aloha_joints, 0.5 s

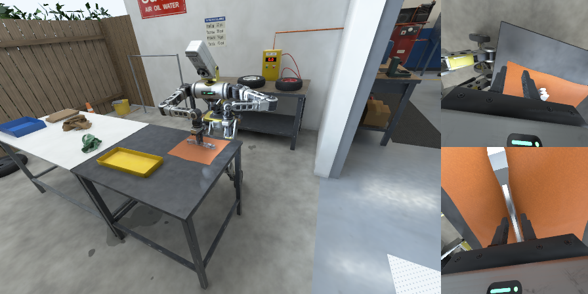R joints 80 9 -87 90 -100 92 0, 410 30 39, 0 0 -100, 99 -17 0, 26. L joints 76 63 -78 133 85 -94 -26, 322 221 69, 0 1 -100, 100 -8 0, 32. Torso joints 339. Base. Camera 1409 574 701, -78 -31 -54, -32 94 -7
[1.328, 1.108, -1.364, 2.317, 1.479, -1.640, -0.460, 0.29, 1.398, 0.161, -1.514, 1.568, -1.739, 1.600, -0.004, 0.24, 0.339, 0.000, 0.000, 0.000]

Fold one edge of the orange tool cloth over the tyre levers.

[1.311, 1.016, -1.378, 2.345, 1.453, -1.642, -0.423, 0.29, 1.398, 0.161, -1.514, 1.569, -1.739, 1.600, -0.003, 0.24, 0.339, 0.000, 0.000, 0.000]
